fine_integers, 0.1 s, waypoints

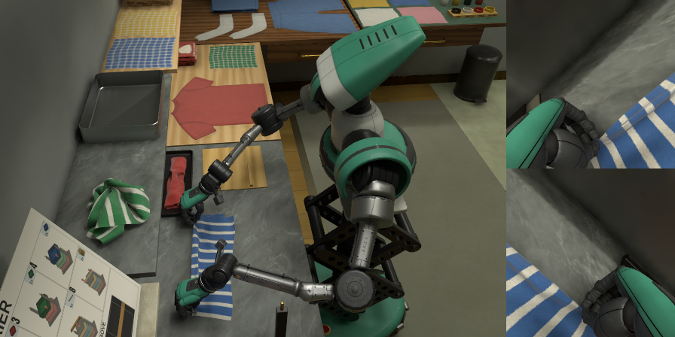R 564 1 29, 0 -1 -100, 99 10 0, 0, tips 16 44 122, 21 56 125, 4 53 124, -12 50 122, -27 52 110. L 560 327 29, -1 0 -100, -100 10 1, 0, tips 16 -43 122, 21 -57 125, 4 -56 124, -13 -54 122, -27 -55 109. Base. Camera 440 1083 1210, -6 -75 -66, -100 8 0
56396,138,2943,21031,23315,-121,0,1570,4405,12226,2125,5568,12539,395,5309,12374,-1228,5035,12164,-2721,5193,10961,56049,32702,2865,21054,-23231,-39,0,1581,-4325,12192,2089,-5723,12464,446,-5641,12387,-1252,-5359,12170,-2729,-5518,10947,0,0,0

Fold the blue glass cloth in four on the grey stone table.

57120,110,2068,21054,23403,-285,0,1669,5201,11920,2050,4759,12243,403,5216,12329,-1229,5110,12165,-2725,5187,10962,56837,32744,1988,21023,-23153,-240,27,1646,-4865,11946,2047,-5120,12254,449,-5571,12363,-1253,-5353,12171,-2716,-5609,10948,26,3,-1
